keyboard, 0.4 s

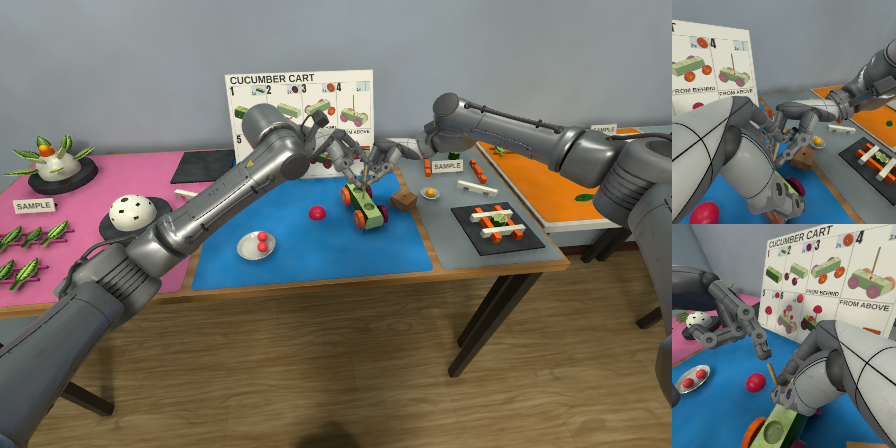R 76 449 608, -59 69 -42, -58 0 82, 0, tips 17 41 134, 18 58 136, 7 47 76, -11 45 67. L 57 386 558, 70 70 -13, -17 0 -98, 51, tips 11 -5 134, 16 -97 136, 7 -47 81, -10 -43 71. Base. Camera 556, 0 71 71, 100 0 0

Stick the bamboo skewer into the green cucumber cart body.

R> f1 L> d1 f10
